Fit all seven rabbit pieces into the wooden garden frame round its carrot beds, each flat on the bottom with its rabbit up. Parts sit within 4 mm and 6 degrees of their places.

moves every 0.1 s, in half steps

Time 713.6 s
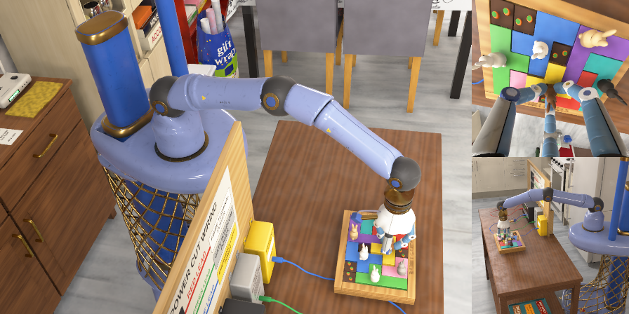C543 R564766448498600500550501587013t500486645i513507645m487507645e504679495

R500508500
R498508499
R497508501
hold
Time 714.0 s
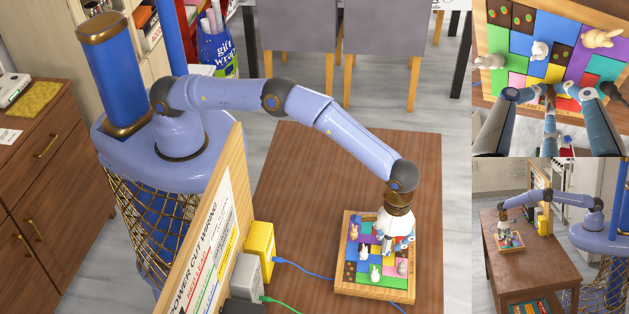C543 R564768448498600500550501587013t500486645i513507645m487507645e504680495

R500504500
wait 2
R500502500t500522486i473482479m527484479
R498500499t500508496i490493495m510494495
Rt500499500i500500501m500500501
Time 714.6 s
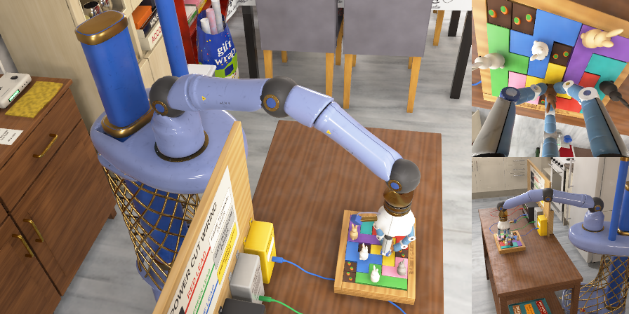C543 R564768448498600500550501587014t500485645i513507646m487507645e504680495

R498500499t500499500i501501500m499501500
Rt500499499i501501499m499501499
R500500500t500498500i501501499m499501499
R500498500t500494500i505503500m496502500
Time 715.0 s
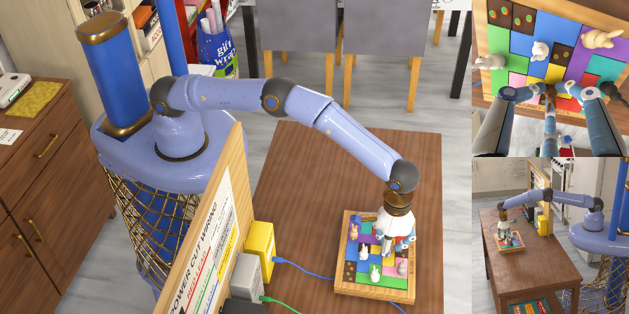C543 R564768447498600500550501587020t500483645i516509646m484509645e504680495

R500494500t500493501i507504500m494504501
R500482500i505503501
R500468500t500497501
R496442503496500494500t500498501
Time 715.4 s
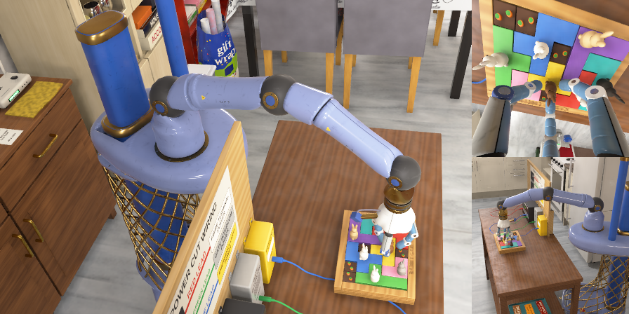C543 R564764447498600500550501587033t500476646i521513646m479512646e503678495

R490420506491500486500
R482408513483500476500
R476408517477500466500e439356565
R469408520472500459500
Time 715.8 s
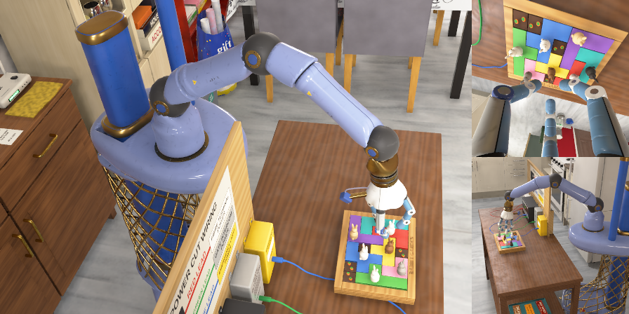C543 R561745449517598489550501587034t500475647i522513647m479513646e494651505

R466410523471500456500
R467416521472500459500
R470424518475500462500
R479450514481500472500
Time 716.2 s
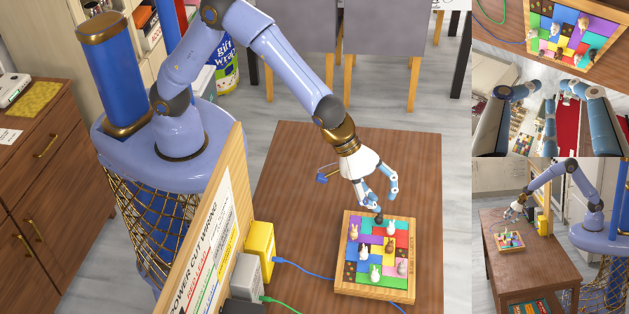C543 R555728453544585472550503586034t500475647i522513647m479513646e473629514

R487472507489500483500
R495490502495500493500
R497498501499500497500
hold
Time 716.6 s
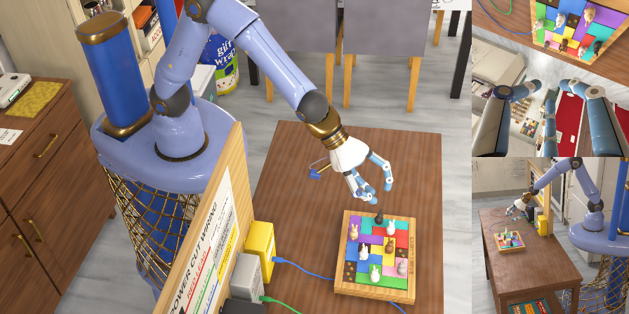C543 R553723454554577465551503586034t500475647i522513647m479513646e467626514

hold
hold
hold
hold
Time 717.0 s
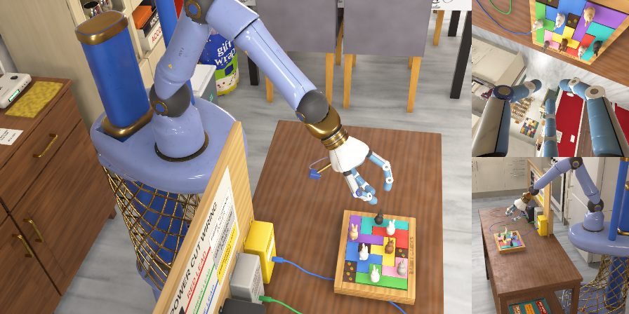C543 R553723454554577465551503586034t500475647i522513647m479513646e467626514

hold
hold
hold
hold
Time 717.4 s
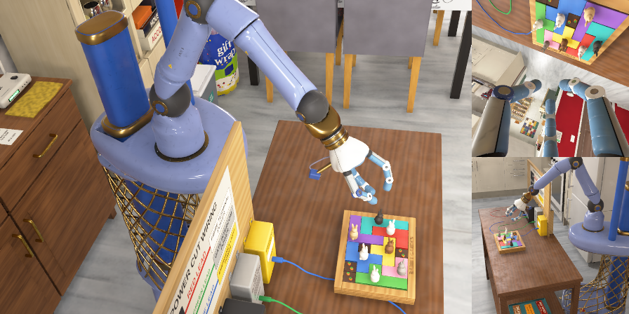C543 R553723454554577465551503586034t500475647i522513647m479513646e467626514

done
